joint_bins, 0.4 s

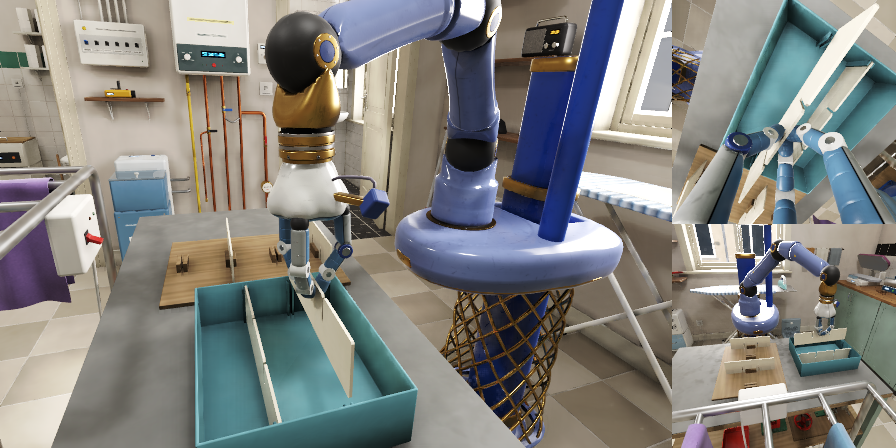R joints -46 43 -22 70 18 71 24, 521 322 128, -4 4 -100, 100 -1 -4, 0, tips 0 -7 147, 6 6 145, -5 5 146. Torso joints 510. Base. Camera 635 708 353, -32 -88 -34, -94 33 3

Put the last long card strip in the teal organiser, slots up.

129 130 129 129 128 127 127 27 128 128 128 129 129 129 128 128 129 128 128 128 128
